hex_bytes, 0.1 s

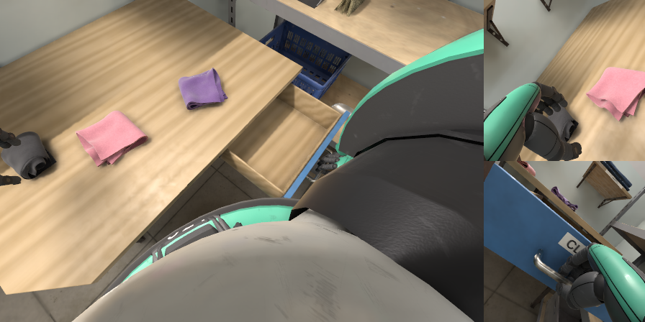R 313 600 225, -39 87 32, -68 -50 54, 0, tips 16 42 122, 23 55 125, 4 55 124, -13 58 122, -27 59 109. L -421 341 136, -5 99 14, 35 14 -93, 62, tips 15 -9 125, 21 -86 126, 4 -86 126, -13 -86 122, -28 -88 109. Base. Head -30 62. Camera 1295, 5 92 39, 100 -5 0

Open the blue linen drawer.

800800800800800800FFF7FA79D82280683481480081480780081A8077FC81680580080080080080080059C800800800800800800800800800800800800800800800800800800800800
